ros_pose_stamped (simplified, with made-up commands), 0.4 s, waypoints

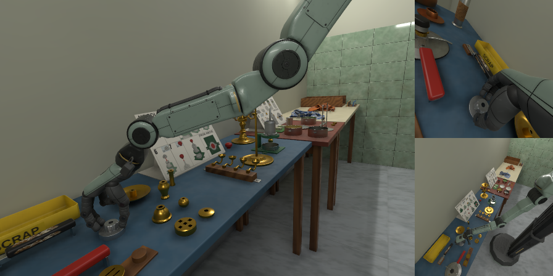R 557 482 33, -1 0 -100, 77 64 -1, 45, tips 20 24 149, 31 89 150, 8 88 150, -13 48 79. Base. Camera 10 646 357, 69 -69 -23, -72 -69 -8
pose: {position: {x: 0.5573, y: 0.4818, z: 0.0328}, orientation: {x: -0.424, y: -0.906, z: 0.003, w: 0.001}}
gripper: {position: 0.0453}
thumb: {thumb_x: 0.0196, thumb_y: 0.0240, thumb_z: 0.1488}
index: {index_x: 0.0306, index_y: 0.0887, index_z: 0.1498}
middle: {middle_x: 0.0082, middle_y: 0.0880, middle_z: 0.1497}
ring: {ring_x: -0.0134, ring_y: 0.0481, ring_z: 0.0789}
base: {forward: 0.0000, left: 0.0000, turn_left: 0.000}

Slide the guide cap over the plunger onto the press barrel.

pose: {position: {x: 0.5569, y: 0.4819, z: 0.0324}, orientation: {x: -0.424, y: -0.906, z: 0.003, w: 0.001}}
gripper: {position: 0.0364}
thumb: {thumb_x: 0.0196, thumb_y: 0.0291, thumb_z: 0.1488}
index: {index_x: 0.0307, index_y: 0.0845, index_z: 0.1498}
middle: {middle_x: 0.0081, middle_y: 0.0832, middle_z: 0.1496}
ring: {ring_x: -0.0134, ring_y: 0.0483, ring_z: 0.0801}
